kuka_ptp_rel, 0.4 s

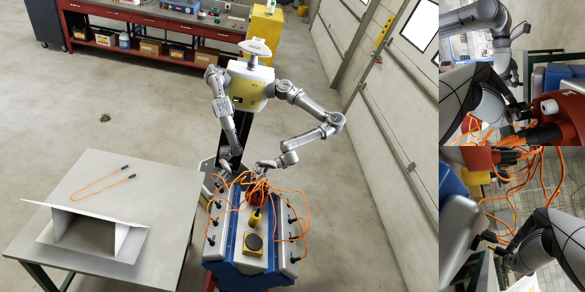R joints 100 6 -138 97 -164 95 -66, 679 -70 62, 77 -42 -48, 63 55 55, 0, tips 17 38 133, 18 59 135, 7 48 68, -11 47 60. L joints 67 67 -82 114 116 -10 -102, 648 133 124, 71 -36 -60, 42 90 -5, 1, tips 17 -38 134, 18 -63 135, 7 -49 67, -11 -46 60. Torso joints 770. Base. Camera 1639 -96 1200, -75 0 -66, -13 98 14

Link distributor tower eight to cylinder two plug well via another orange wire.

R: PTP_REL {A1 -1.55, A2 -1.33, A3 0.08, A4 -2.36, A5 -0.03, A6 -0.23, A7 -0.48}
L: PTP_REL {A1 -1.05, A2 -0.54, A3 0.43, A4 -0.52, A5 -0.43, A6 -0.01, A7 -0.40}
L: GRIP(0.0)
